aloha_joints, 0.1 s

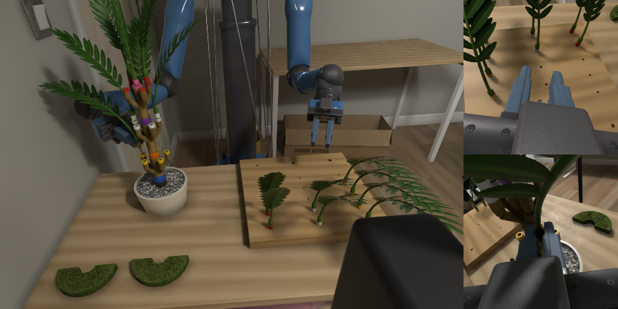R joints 40 21 83 77 -88 -71, 604 -367 909, 69 69 -21, 70 -71 -7, 10. L joints -1 6 108 23 -62 -25, 629 130 859, 76 -36 -55, -43 -90 0, 26. Torso joints 578. Base. Camera 1266 -165 1264, -84 6 -55, 11 99 -6
[-0.016, 0.106, 1.884, 0.403, -1.079, -0.440, 0.28, 0.692, 0.363, 1.446, 1.347, -1.535, -1.247, 0.11, 0.578, 0.000, 0.000, 0.000]

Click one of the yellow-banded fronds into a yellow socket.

[-0.011, 0.089, 1.864, 0.258, -1.012, -0.289, 0.28, 0.692, 0.363, 1.447, 1.347, -1.535, -1.247, 0.00, 0.578, 0.000, 0.000, 0.000]
